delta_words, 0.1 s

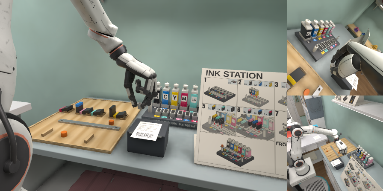R -9 231 690, -1 100 -3, 100 1 6, 13, tips 21 47 177, 33 84 178, 9 78 178, -14 57 86, -30 57 77. Base. Camera 347, 1 28 96, 100 -2 0

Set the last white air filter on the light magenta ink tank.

R right 46 up 13 away 24 tipaway 1 ccw 7 close 13t501509497i499495498m500496499r500501496l500501498 B500500500
